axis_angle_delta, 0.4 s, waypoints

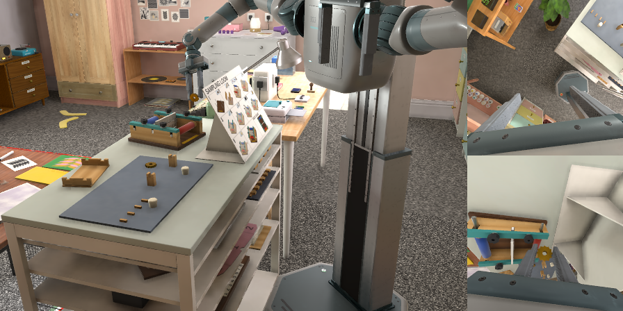R 319 -634 168, 20 55 -81, -66 69 31, 40. L 384 418 496, 0 0 -100, 0 -100 0, 128. Base. Camera 1023 1210 698, -40 -83 -38, -90 44 -2

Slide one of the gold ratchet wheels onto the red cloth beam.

right position: -2.7 -2.2 -5.2; rotation: 0.78 -0.05 -0.62 19.3; gripper: 3.0
left position: 0.0 0.0 0.0; rotation: 0.71 0.70 0.03 0.5
base: 0.0 0.0 0.0
